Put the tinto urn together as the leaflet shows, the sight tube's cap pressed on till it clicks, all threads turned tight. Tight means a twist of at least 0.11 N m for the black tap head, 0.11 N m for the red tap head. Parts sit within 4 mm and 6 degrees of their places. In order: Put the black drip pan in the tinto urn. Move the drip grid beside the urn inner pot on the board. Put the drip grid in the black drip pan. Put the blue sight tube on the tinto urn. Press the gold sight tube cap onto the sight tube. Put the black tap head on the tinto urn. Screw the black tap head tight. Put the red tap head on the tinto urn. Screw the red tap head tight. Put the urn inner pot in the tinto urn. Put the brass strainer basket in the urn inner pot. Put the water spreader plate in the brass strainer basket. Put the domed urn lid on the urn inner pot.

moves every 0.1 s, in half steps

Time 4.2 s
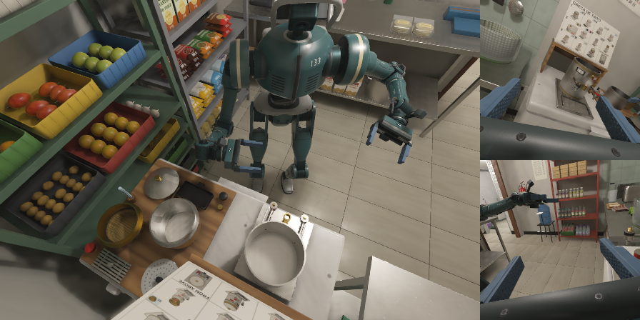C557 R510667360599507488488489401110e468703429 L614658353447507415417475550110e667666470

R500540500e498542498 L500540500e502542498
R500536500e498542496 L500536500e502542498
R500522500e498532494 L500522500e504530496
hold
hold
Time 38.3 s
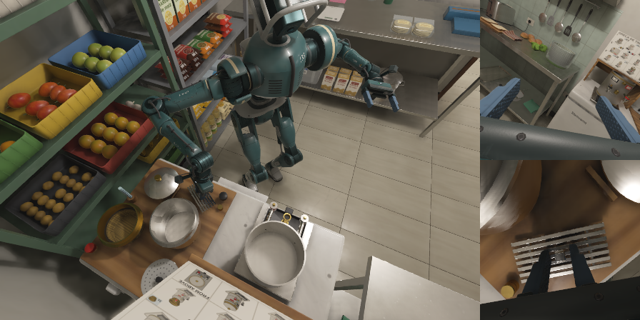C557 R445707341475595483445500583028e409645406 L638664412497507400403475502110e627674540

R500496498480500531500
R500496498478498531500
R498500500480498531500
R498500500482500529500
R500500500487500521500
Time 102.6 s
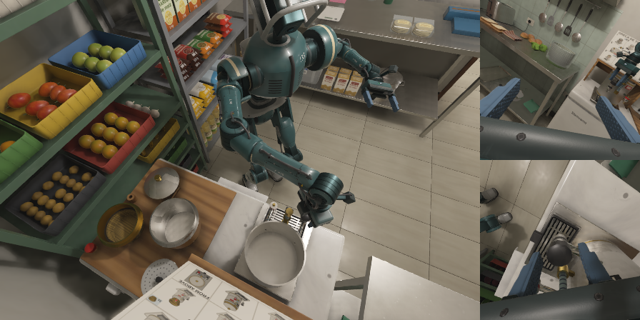C557 R543672305500600500528500404052e488626356 L638664412497507400403475502110e627674540

R500488502
R498468506
R491448521
R479436547
R460440563
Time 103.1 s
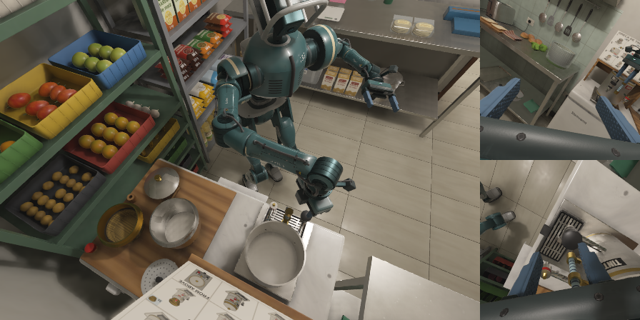C557 R540661312500600500528500404052e483622356 L638664412496507400403475502110e627674540

R441450568
R422466557
R405484542
R396500527
R391510515
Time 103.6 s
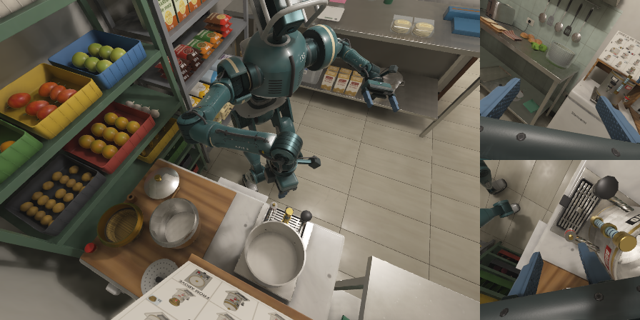C557 R517656324501600500528499404052e458621361 L638664412496507400403475502110e627674540

R391516507
R392520501
R394524497e425520539
R394524491
R399524487
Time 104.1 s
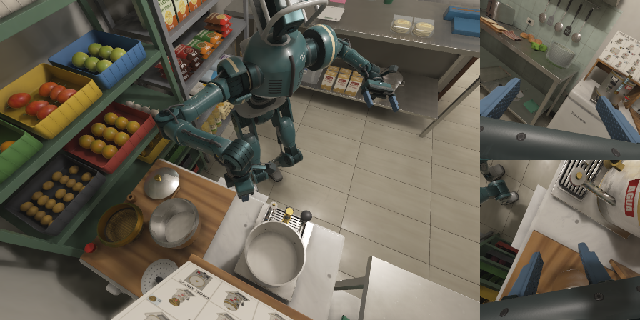C557 R492661324501600500528500404052e436627370 L638664412496507400403475502110e627674540

R405526486
R419524487
R439518490
R464510494
R486504497
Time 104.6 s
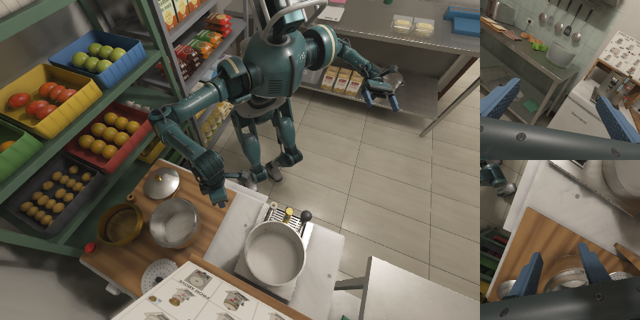C557 R473666321501600500528500404052e427632377 L638664412497507400403475502110e627674540

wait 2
R500500500
hold
B500499500
B501495500
B503489500
B505483500
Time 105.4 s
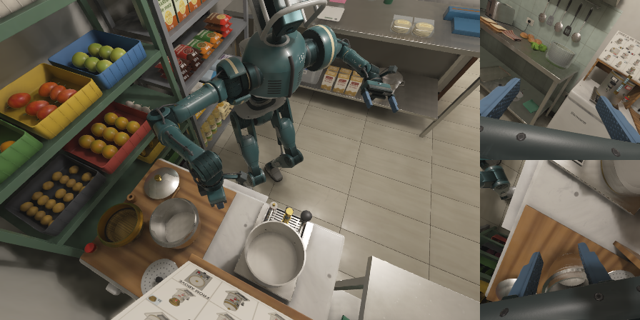C557 R471666320500600500528500404052e426632376 L636664411496507400403475502110e625674538

B507477500
B508472501
B509469501
B510467500
B510464500
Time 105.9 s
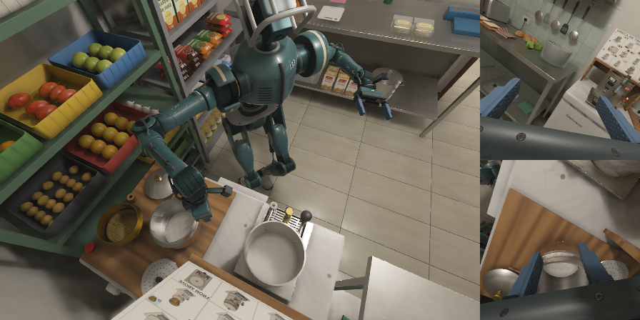C557 R460666309500600500528500404052e415632365 L625664400497507400403475502110e614674528

B510464500
B510464501
B510465501
B509467501
B509470500
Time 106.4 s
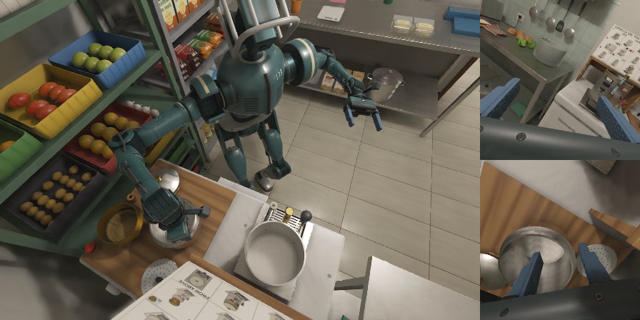C557 R447666295500600500528500404052e401632351 L611664387497507400403475501110e600674514

B508474500
B506478500
B504484500
B503490500
hold
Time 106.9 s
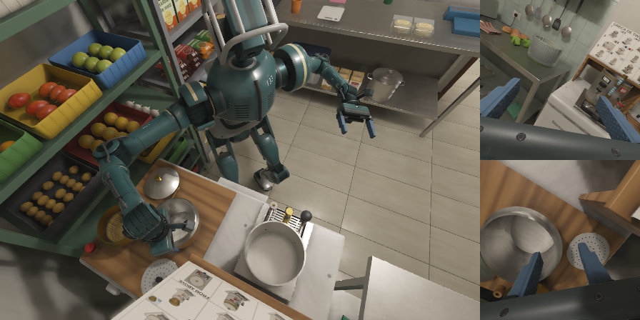C557 R439666287500600500528500404052e393632343 L603664379497507400403475501110e592674507

hold
hold
hold
hold
R478506499500492500500
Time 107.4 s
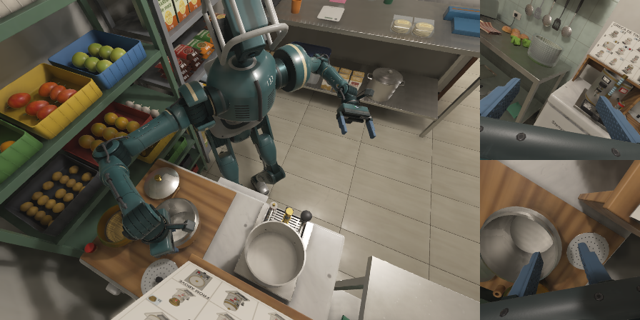C557 R439666287500600500528500404052e393632343 L604664379497507400403475501110e592674507

R454512497500484500500
R426518495500476500500
R410522496500470500500
R400526495500468500500
R396526495500466500500
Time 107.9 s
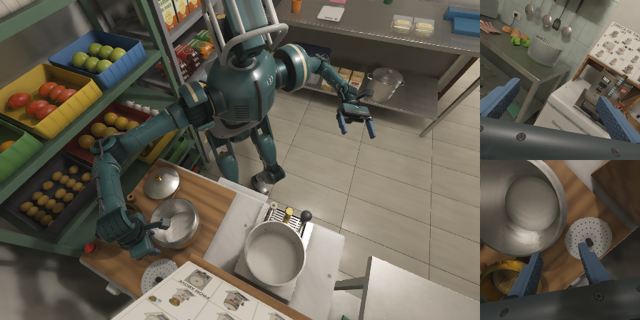C557 R419671286500600500549500413052e386636351 L604664379497507400403475501110e592674507

R394526493500466500500
R396526493500464500500
R398526493500464500500
R396526495500464500500
R396528495500466500500
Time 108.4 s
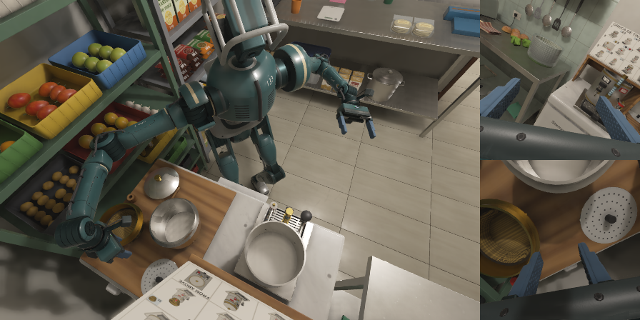C557 R392679284501600500574500433052e381638357 L604664379497507400403475501110e592674507

R396530497500464500500
R398530499500464500500
R398532503500464502504
R401536507500464502500
R403540512500464500500
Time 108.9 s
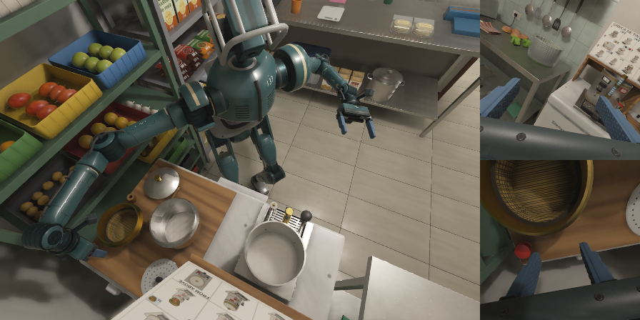C557 R367686285500600500590500456056e381639358 L604664379497507400403475501110e592674507

R409542516498464500500
R420542521498468500500
R441534520500476502500
R459526515500482502500
R482514507
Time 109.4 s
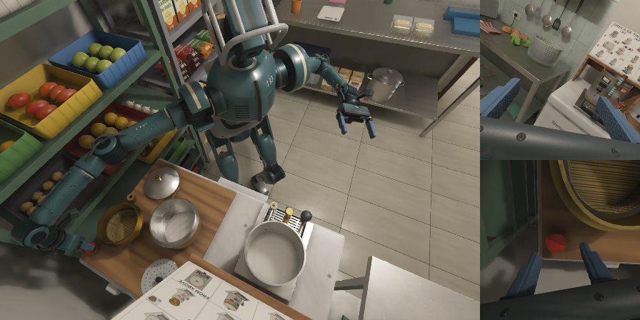C557 R346697290500600500599500484056e383640355 L604664379497507400403475501110e592674507

R494504502
hold
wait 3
R502502500
hold
hold
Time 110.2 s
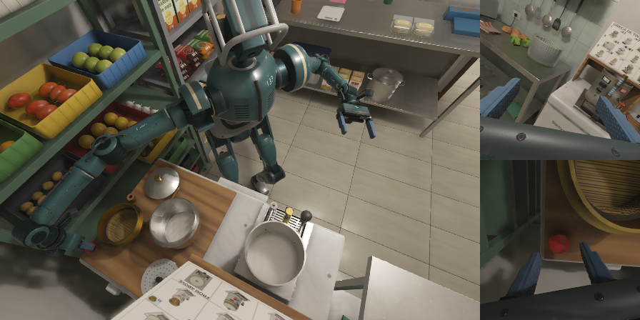C557 R345698290500600500599500485056e383640355 L604664379497507400403475501110e592674507

hold
R500506502500504500500
R500516504500510500500
R498526506500516500500
R498532504500516498500
R500532502500510500500
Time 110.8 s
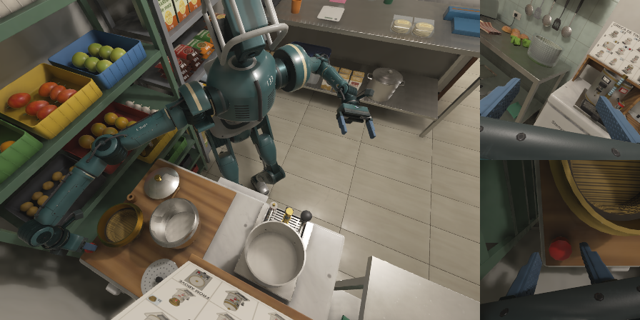C557 R345703291500600500597500475056e383640356 L604664379497507400403475501110e592674507

R502530500
R500518500
hold
hold
R502500500500500500466
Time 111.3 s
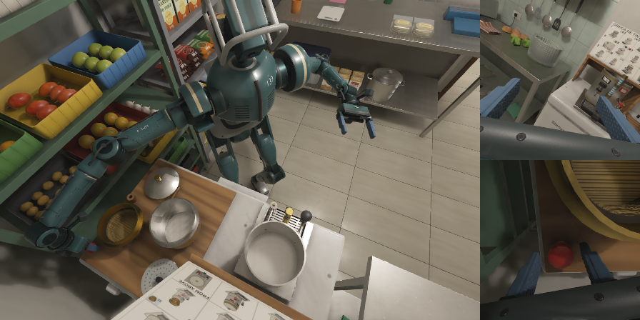C557 R345707291500600500597500474056e383641355 L604664379497507400403475501110e592674507

hold
hold
hold
hold
hold
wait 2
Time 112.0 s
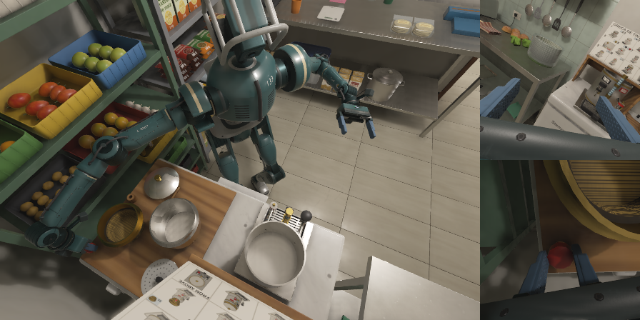C557 R345707291500600500596500474035e383641355 L604664379497507400403475501110e592674507

R500476500500498500500
R502450504500492500500
R507424513500472498500
R510408523500452498500
R514402529500438500500
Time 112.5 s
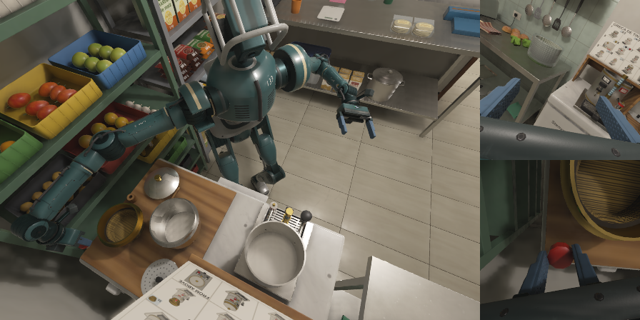C557 R347692293501600500600499493035e379639361 L604664379497507400403475501110e592674507

R518404533500434500500
R532418530502432500500
R546438525502432500500
R567456521502430500500
R583470518500430498500e490508529
